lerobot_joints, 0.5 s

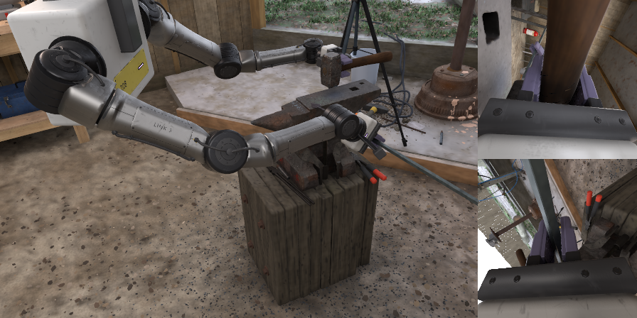R joints 51 -7 -44 46 -150 40 88, 720 85 777, 61 46 -64, -52 -38 -77, 13. L joints 34 35 -4 55 -64 68 7, 651 418 859, 62 -78 -8, 10 -2 99, 37. Torso joints 273. Base. Camera 548 -928 1433, -18 80 -57, 98 15 -10
{"right_j1.pos": 50.9, "right_j2.pos": -6.9, "right_j3.pos": -43.6, "right_j4.pos": 45.9, "right_j5.pos": -149.6, "right_j6.pos": 40.2, "right_j7.pos": 87.7, "right_grip.pos": 14, "left_j1.pos": 33.8, "left_j2.pos": 34.9, "left_j3.pos": -4.1, "left_j4.pos": 54.5, "left_j5.pos": -64.5, "left_j6.pos": 68.2, "left_j7.pos": 7.4, "left_grip.pos": 39, "t1.pos": 272.6, "forward.pos": 0.0, "left.pos": 0.0, "turn_left.pos": 0.0}

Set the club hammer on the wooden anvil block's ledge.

{"right_j1.pos": 51.3, "right_j2.pos": -7.5, "right_j3.pos": -43.5, "right_j4.pos": 44.3, "right_j5.pos": -149.5, "right_j6.pos": 39.5, "right_j7.pos": 87.5, "right_grip.pos": 0, "left_j1.pos": 32.7, "left_j2.pos": 37.2, "left_j3.pos": -4.6, "left_j4.pos": 60.8, "left_j5.pos": -63.7, "left_j6.pos": 66.4, "left_j7.pos": 16.7, "left_grip.pos": 0, "t1.pos": 273.4, "forward.pos": 0.0, "left.pos": 0.1, "turn_left.pos": 0.0}
